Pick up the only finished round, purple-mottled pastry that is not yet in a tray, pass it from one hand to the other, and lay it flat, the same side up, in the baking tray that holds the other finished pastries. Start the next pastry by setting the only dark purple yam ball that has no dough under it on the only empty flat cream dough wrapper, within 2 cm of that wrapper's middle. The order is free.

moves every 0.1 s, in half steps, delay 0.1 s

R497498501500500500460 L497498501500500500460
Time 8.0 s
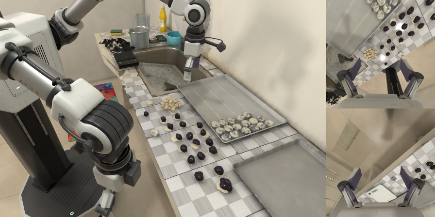C539 R478611309500600500540500592096e411524339 L527597423500600500460500408096e457520454

R498500506502502501500 L493502502500500500460
R498502512506506502500 L486508503500500500460
R500506523512512502500 L474520505501500503460
R501510537518518503500 L461530507502500505481
R503518555526526505500 L445546509504500508500
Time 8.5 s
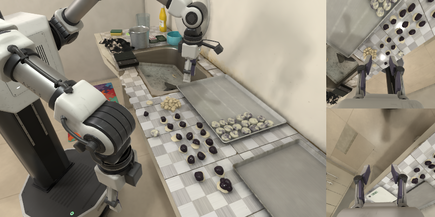C539 R478612314499600507547494588056e412526339 L523601424498600501460500408044e456518454

R504524568531532508500 L432558511504500508500
R505526577537536510500 L422568513503500510500
R506528581541540509500 L417572516505500510500
R506528581543542510500 L415574515505500510500
R506528581543542510500 L415574515505500510500
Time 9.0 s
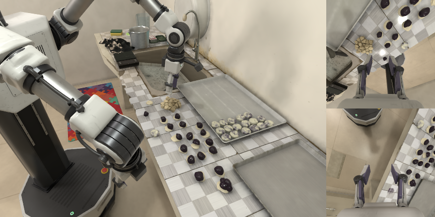C539 R480619332498593538572476564056e416532339 L505618427491599504460500408044e452515450

R507528584544542508500 L417572516505500510500
R508528586544544508500 L417570516505500510500
R509528585544544508500 L427562513503500510500
R509526583543544510500 L438552511501500509500
R508526582543542510500 L456538509502500507500
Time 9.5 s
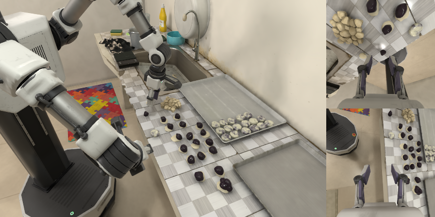C539 R482625351508576564590466528056e418536340 L487634430484598508460500408044e451517445

R509526583544542508500 L470524506
R509528585544544508500 L483512504
R508528582543544510500
R508526580543542510500 L497500501
R508526580543542510500
